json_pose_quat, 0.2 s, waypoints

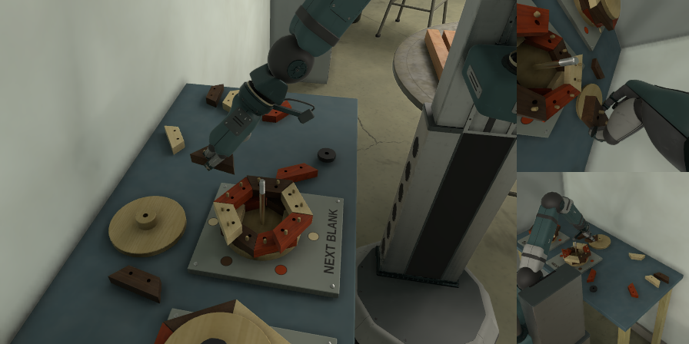R 290 -596 153, -34 -45 -82, 89 -43 -14, 17, tips 15 25 124, 17 69 125, 7 45 63. Base. Camera 848 -402 631, -73 -15 -66, -19 98 -1
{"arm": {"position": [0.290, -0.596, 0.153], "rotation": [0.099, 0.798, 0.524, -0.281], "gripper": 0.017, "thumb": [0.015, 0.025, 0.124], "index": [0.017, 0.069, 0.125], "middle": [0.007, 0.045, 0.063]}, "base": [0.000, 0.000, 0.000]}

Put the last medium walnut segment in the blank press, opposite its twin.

{"arm": {"position": [0.346, -0.557, 0.153], "rotation": [0.113, 0.770, 0.565, -0.275], "gripper": 0.002, "thumb": [0.019, 0.050, 0.116], "index": [0.019, 0.043, 0.116]}}
